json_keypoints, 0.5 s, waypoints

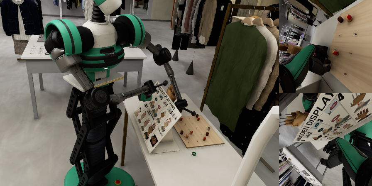R 99 292 260, -88 46 -12, 23 18 -96, 28, tips 15 25 124, 21 69 125, 4 68 125, -12 69 122, -28 71 109. L 230 511 30, -31 -4 -95, 34 -94 -7, 28, tips 15 -25 124, 23 -68 125, 6 -69 125, -10 -40 66, -21 -39 59. Base. Camera 909 -697 937, -57 67 -48, 72 69 10
{"right": {"points": [204.6, 236.2, 274.2, 93.7, 287.3, 282.8, 104.5, 296.0, 236.9], "thumb": [15.0, 25.3, 124.3], "index": [21.0, 68.5, 125.4], "middle": [4.1, 68.1, 124.9], "ring": [-12.4, 68.6, 121.7], "little": [-27.6, 70.9, 109.2]}, "left": {"points": [267.8, 516.5, 144.4, 238.4, 488.7, 28.9, 222.4, 533.7, 32.1], "thumb": [14.7, -25.2, 124.3], "index": [23.1, -67.6, 125.1], "middle": [6.0, -68.6, 125.3], "ring": [-9.7, -40.0, 65.8], "little": [-21.3, -39.4, 59.4]}, "base": [0.0, 0.0, 0.000]}

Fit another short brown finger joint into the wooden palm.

{"right": {"points": [204.5, 236.0, 274.0, 93.7, 287.1, 282.7, 104.5, 295.8, 236.5], "thumb": [15.0, 25.1, 124.3], "middle": [4.1, 68.3, 125.3], "ring": [-12.5, 68.6, 121.8], "little": [-27.6, 71.3, 109.2]}, "left": {"points": [267.6, 516.5, 145.0, 235.8, 495.9, 30.0, 224.8, 526.8, 32.2], "thumb": [14.8, -33.2, 124.3], "index": [24.1, -60.4, 125.1], "middle": [5.9, -59.2, 125.3], "ring": [-9.8, -39.9, 65.6], "little": [-21.1, -39.5, 59.4]}}
